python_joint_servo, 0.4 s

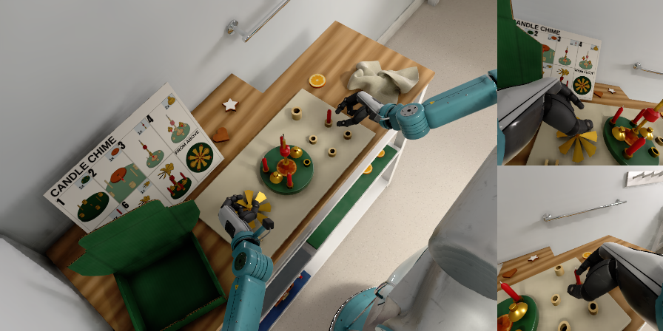R joints 59 62 -89 116 -2 -53 152, 523 -242 966, 52 54 -66, 72 -69 0, 14, tips 15 26 124, 15 67 125, 6 43 74. L joints 41 48 -62 112 9 -38 119, 524 118 983, 30 -75 -59, -93 -36 0, 16, tips 15 -25 124, 15 -68 125, 7 -44 74. Torso joints 382. Base. Camera 117 328 2027, 40 -24 -88, -69 -72 -12
right.servo_j([1.038, 1.077, -1.553, 2.024, -0.039, -0.929, 2.656])
right.gripper.move(0.014)
right.move_thumb(0.015, 0.026, 0.124)
right.move_index(0.015, 0.067, 0.125)
right.move_middle(0.006, 0.043, 0.074)
left.servo_j([0.708, 0.845, -1.080, 1.947, 0.157, -0.665, 2.077])
left.gripper.move(0.016)
left.move_thumb(0.015, -0.025, 0.124)
left.move_index(0.015, -0.068, 0.125)
left.move_middle(0.007, -0.044, 0.074)
torso.move(0.382)
base.move(0.000, 0.000, 0.000)

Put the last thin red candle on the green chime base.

right.servo_j([1.030, 1.117, -1.521, 1.894, -0.044, -0.736, 2.662])
right.gripper.move(0.013)
left.gripper.move(0.015)
left.move_thumb(0.015, -0.026, 0.124)
